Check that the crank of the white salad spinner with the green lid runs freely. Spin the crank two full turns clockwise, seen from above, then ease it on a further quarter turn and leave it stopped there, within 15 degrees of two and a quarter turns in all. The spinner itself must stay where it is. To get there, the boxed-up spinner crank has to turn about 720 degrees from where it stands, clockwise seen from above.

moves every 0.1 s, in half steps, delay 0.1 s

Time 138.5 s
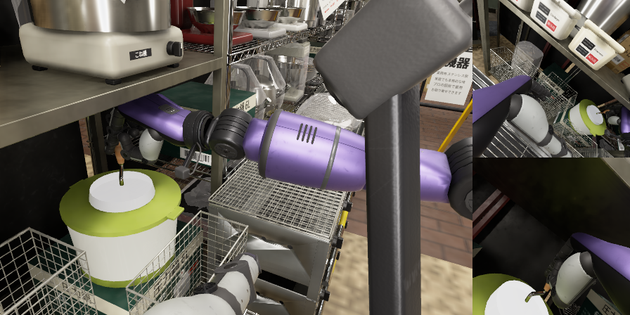C526 R431592444435569531437428530000t537577641i530585718m511576630r482570616l461568605e619567379 L484566302496548588591465523168t526518716i537318718m507317719r478316713l451319680e548573140

R559500505
R560500492i500498500
R556500479i501495499
R550500468i500497499
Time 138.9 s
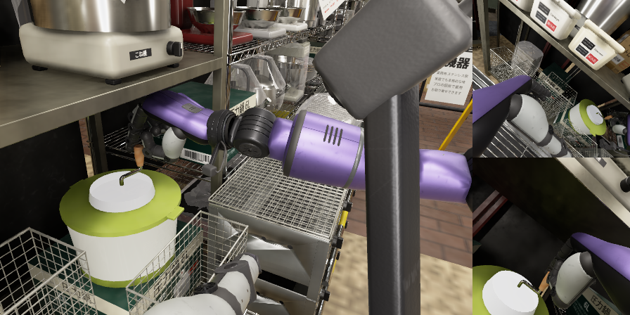C526 R443591444435569531438428530000t537577641i530586719m511576630r482570616l461568605e633572381 L484566302496548588591465523168t526518716i537318718m507317719r478316713l451319680e548573140

R538500463
R527500460i500499500
R517500462i500498499
R510500466i500499499
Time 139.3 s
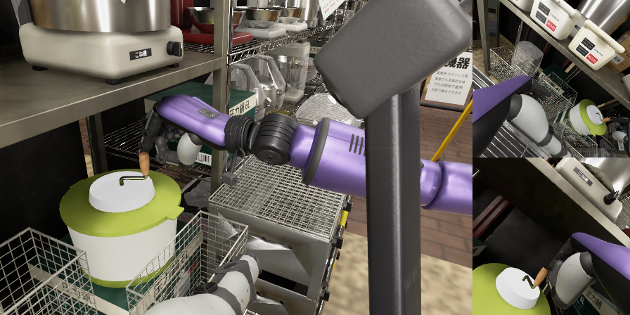C526 R451592436435569531438428530000t537577641i530584718m511576630r482570616l461568605e640577376 L484566302496548588591465523168t526518716i537318718m507317719r478316713l451319680e548573140

R505498474
R502498483
R502496491i499503501
R501498496
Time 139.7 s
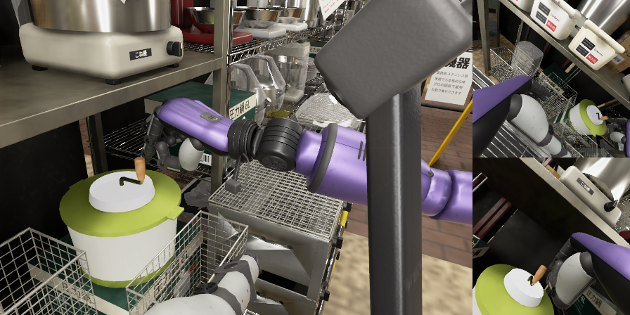C526 R452592431435569531437428530000t537576641i531580717m511576630r482570616l461568605e640578373 L484566302496548588591465523168t526518716i537318718m507317719r478316713l451319680e548573140

hold
Ri499504501
R501498498
R498496492i499505502
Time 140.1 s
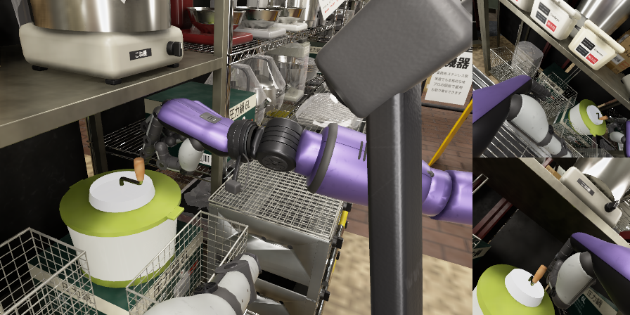C526 R452592431435569531437428530000t537577641i531581717m511576630r482570616l461568605e640578373 L484566302496548588591465523168t526518716i537318718m507317719r478316713l451319680e548573140

R496494485
R494494477
R494496470i500501500
R492498469500500500500i500499500
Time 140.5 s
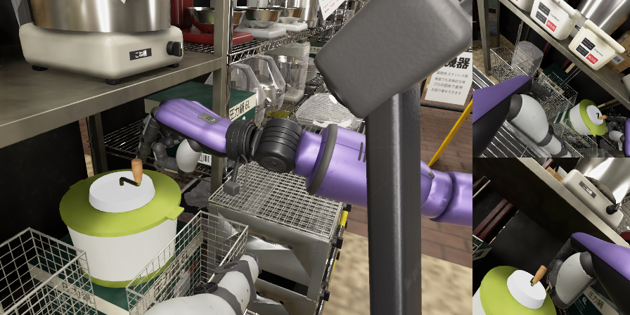C526 R450591427435570530437428530000t537577641i530586719m511576630r482570616l461568605e639579370 L484566302496548588591465523168t526518716i537318718m507317719r478316713l451319680e548573140

R490498471i500502501e475498482
R487498473
R483498474i500498499
R479496475i500496499
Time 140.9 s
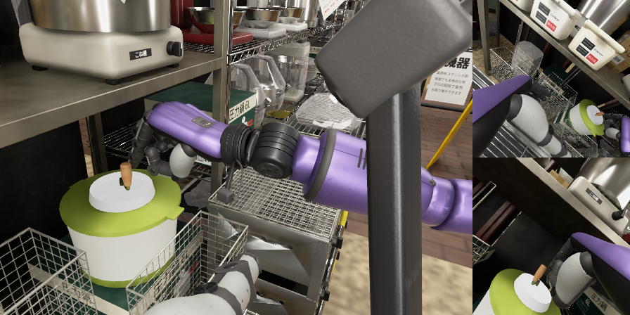C526 R448592421435570531437428530000t537577641i530587719m511576630r482570616l461568605e636579365 L484566302496548588591465523168t526518716i537318718m507317719r478316713l451319680e548573140

R475496478i500498499
R475496484
R478496487i500499500
R481496491i500498500
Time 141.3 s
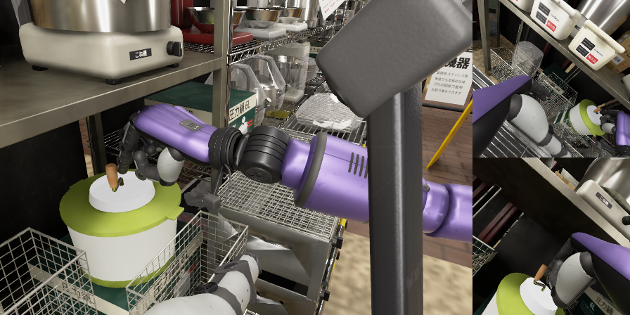C526 R442592417435570531437428530000t537577641i530583717m511576630r482570616l461568605e630578361 L484566302496548588591465523168t526518716i537318718m507317719r478316713l451319680e548573140

R484496494
R486496495i500501500
R493496498
R498496499i499504501
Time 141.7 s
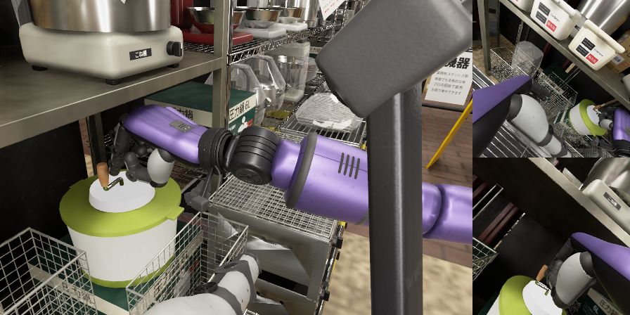C526 R438591415435570530437428530000t537577640i531581717m511576630r482570616l461568605e627577360 L484566302496548588591465523168t526518716i537318718m507317719r478316713l451319680e548573140

Ri499503501
Ri499504501
R502498501i499504502
Ri499505502
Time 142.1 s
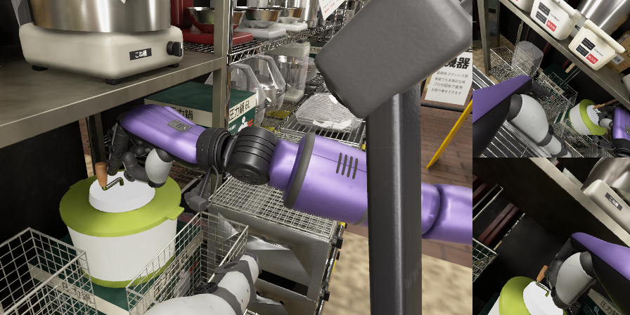C526 R438591415435570530437428530000t537577641i531581717m511576630r482570616l461568605e627577360 L484566302496548588591465523168t526518716i537318718m507317719r478316713l451319680e548573140

Ri499504501
hold
R502498501
Ri499503501
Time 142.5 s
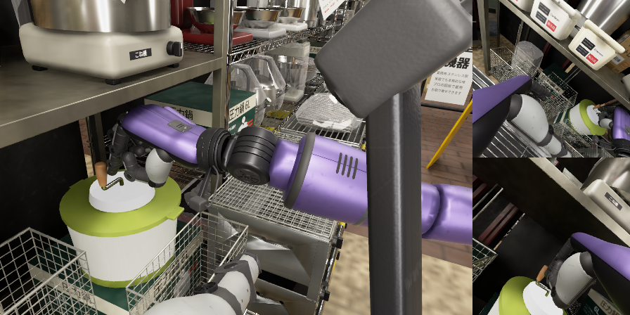C526 R438591415435570530437428530000t537577641i531581717m511576630r482570616l461568605e627577360 L484566302496548588591465523168t526518716i537318718m507317719r478316713l451319680e548573140

hold
hold
R511496495i500502501
R522496490
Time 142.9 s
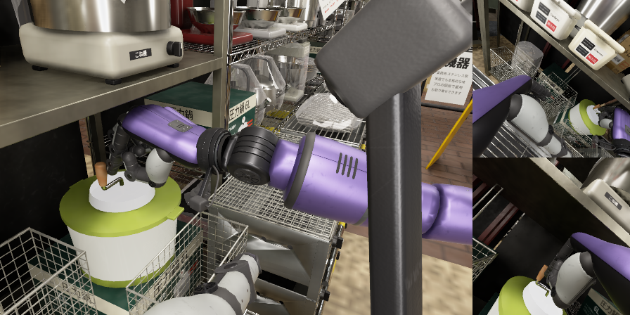C526 R438592416435570530437428530000t537577641i530583718m511576630r482570616l461568605e628577360 L484566302496548588591465523168t526518716i537318718m507317719r478316713l451319680e548573140

R541494483499500498500
R558492476
R574492468499500498500e556520502
R583492462499500496500e566518507
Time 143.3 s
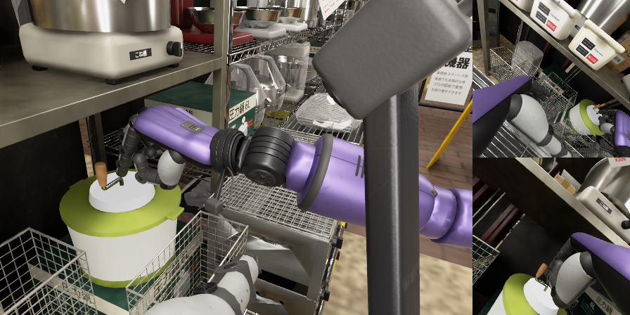C526 R449591411436570530436429530000t537577641i530584718m511576630r482570616l461568605e640582359 L484566302496548588591465523168t526518716i537318718m507317719r478316713l451319680e548573140

R584492459e571510533
R584492457497498497500e574502559
R586494459497498495500e571500550
R584494459498498492500e562502525
